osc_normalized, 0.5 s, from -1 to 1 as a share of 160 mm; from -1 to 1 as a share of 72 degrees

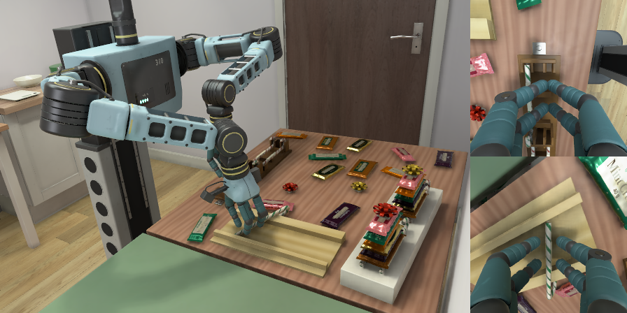R 516 -166 32, 9 11 -99, -88 48 -2, 21, tips 18 -19 131, 19 18 131, -19 18 131, -19 -18 131. L 357 -15 65, 1 -3 -100, -100 0 -1, 0, tips 19 5 131, 19 -8 131, -19 -7 130, -19 7 130. Base. Camera 924 -811 544, -51 76 -41, 85 52 -8

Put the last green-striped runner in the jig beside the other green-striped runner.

[0.003, 0.005, -0.025, 0.000, 0.000, 0.000, 0.74, 0.000, 0.038, 0.000, 0.000, -0.034, -0.003, 0.000, -0.032, 0.000, 0.000, 0.032, 0.000, 0.000, 0.000, 0.000, 0.000, 0.000, 0.000, 1.00, 0.000, 0.010, -0.002, 0.000, -0.012, -0.001, 0.000, -0.011, 0.002, 0.000, 0.007, 0.001, 0.000, 0.000, 0.000]
